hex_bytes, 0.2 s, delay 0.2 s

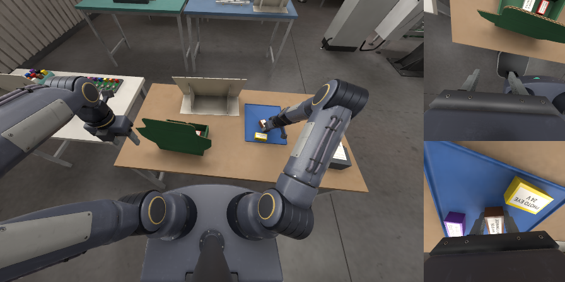R 353 749 519, -10 95 31, -96 0 -29, 39. L -308 444 251, 0 100 0, 100 0 -1, 65. Base. Head 0 60. Camera 775, 0 87 50, 100 0 0

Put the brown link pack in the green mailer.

74F7F66227EC8057CCBF7804803800800800800692800800800800800
